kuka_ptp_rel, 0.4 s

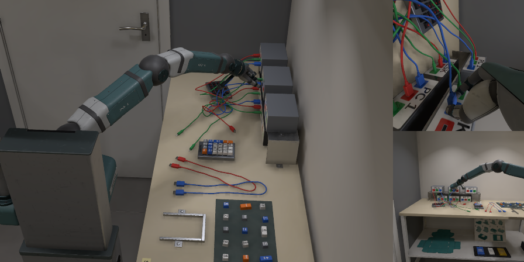R joints 41 65 49 9 -61, 677 -575 147, 4 -74 -68, 100 5 0, 6, tips 16 32 124, 16 61 126, 6 45 63. Torso joints 665. Base. Camera -1041 -426 1184, 80 5 -60, 6 -100 0

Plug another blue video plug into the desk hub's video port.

PTP_REL {A1 0.22, A2 0.48, A3 -0.91, A4 0.48, A5 -0.11}
GRIP(0.0)
SET_thumb({thumb_x 0.1, thumb_y 5.5, thumb_z -2.5})
SET_index({index_x 1.0, index_y -5.7, index_z -3.2})
SET_base({forward -0.1, left 0.0, turn_left 0.04})
